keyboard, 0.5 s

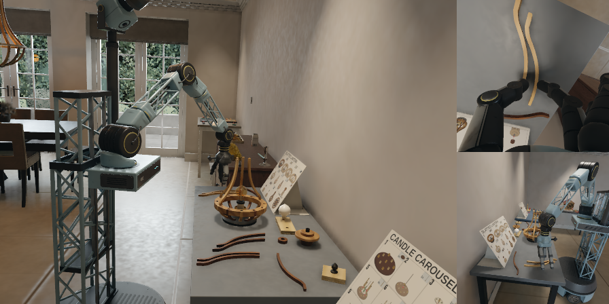R -2 591 2096, 1 100 -1, -36 1 93, 15, tips 0 -20 176, 30 124 157, 0 18 178, -30 125 157. Base. Camera 674, 1 20 98, 100 -5 0

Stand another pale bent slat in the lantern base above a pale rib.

> a2 f18 w10 q2
